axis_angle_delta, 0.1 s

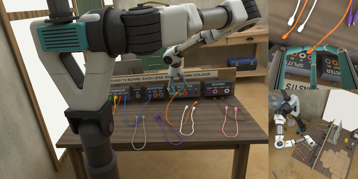R 588 -232 98, 26 6 -96, 8 99 8, 10, tips 0 -15 199, 8 7 197, -7 5 198. Base. Camera -497 -338 616, 87 29 -40, 27 -96 -11

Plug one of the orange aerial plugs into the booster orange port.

position: -0.9 7.1 0.4; rotation: -0.18 -0.03 0.98 13.2; gripper: 0.0; thumb: 0.0 1.8 -0.6; index: -0.5 -1.0 -0.3; middle: 0.4 -1.3 -0.3
base: 0.0 0.0 0.0
